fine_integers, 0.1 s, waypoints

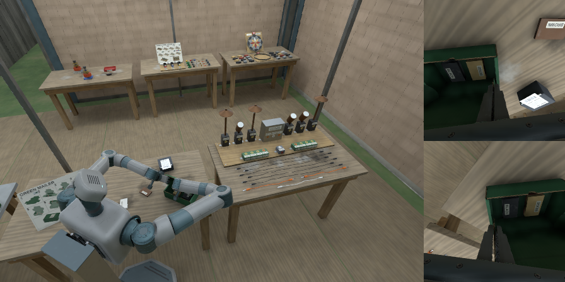R 609 -155 146, 51 -1 -86, 23 97 12, 7. L 613 54 146, 51 -1 -86, -3 100 -3, 2. Base. Camera -224 -714 1474, 69 32 -65, 41 -91 -1
60887,-15508,14635,3425,25844,768,717,61311,5357,14561,-537,26055,-317,174,0,0,0

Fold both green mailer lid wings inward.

60378,-15450,13925,3395,25382,816,797,60664,5310,13749,-532,25434,-455,19,-10,12,-8
